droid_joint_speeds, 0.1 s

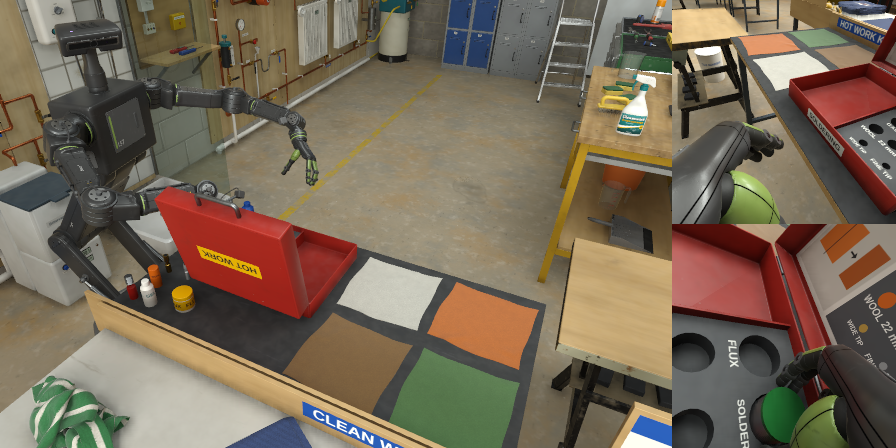R joints 69 36 -84 89 37 -88 101, 572 -232 59, 1 2 -100, 70 -71 0, 60, tips 15 10 125, 24 84 126, 6 84 126, -10 40 66, -21 39 59. L joints 75 39 -79 55 120 -51 -5, 642 189 149, -19 -58 -79, -96 29 2, 96, tips 15 12 123, 21 -106 124, 4 -106 125, -13 -107 122, -28 -104 102. Torso joints 430. Base. Camera 1242 -1271 996, -24 79 -56, 95 30 1

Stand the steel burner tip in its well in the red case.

[0.06, 0.03, 0.05, 0.07, 0.05, -0.08, -0.05, 0.38, 0.000, 0.000, 0.000, 0.000, 0.000, 0.000, 0.000, 0.000, 0.000, 0.000, 0.000, 0.000, 0.000, 0.000, 0.000, 0.00, 0.00, 0.00, 0.00, 0.00, 0.00, 0.00, 0.00, 0.000, 0.000, 0.000, 0.000, 0.000, 0.000, 0.000, 0.000, 0.000, 0.000, 0.000, 0.000, 0.000, 0.000, 0.000, 0.001, 0.000, 0.000, 0.00]
